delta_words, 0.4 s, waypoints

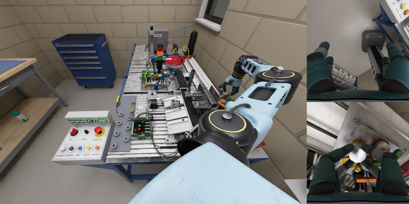R 499 464 534, 0 100 0, 52 0 -85, 15, tips 20 -15 130, 19 16 130, -19 16 130, -19 -16 131. L -445 263 -68, 0 100 0, 70 0 72, 112, tips 19 66 131, 19 -66 131, -19 -66 131, -19 66 131. Base. Head -46 46. Camera 567, 0 72 70, 100 0 0

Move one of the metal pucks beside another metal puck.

R right 1 up 20 ccw 2 open 7t499495500i500506500m500505500r500494500 L right 1 away 1
